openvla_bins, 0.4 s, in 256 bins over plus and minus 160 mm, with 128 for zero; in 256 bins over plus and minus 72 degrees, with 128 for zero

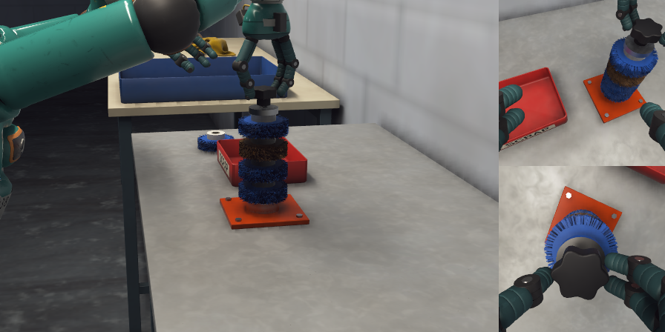R 28 -136 1242, -1 96 29, 80 -17 58, 43, tips 0 -33 146, 12 28 147, -12 27 147. L -100 -201 1364, 74 68 1, -24 28 -93, 104, tips 0 61 145, 12 -60 147, -12 -60 147. Base. Camera 464, 0 -96 -29

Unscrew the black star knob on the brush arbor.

128 129 128 127 194 148 113 128 124 128 128 133 128 128 133 128 128 128 128 128 128 128 210 128 128 128 128 128 128 128 128 128 128 128 128
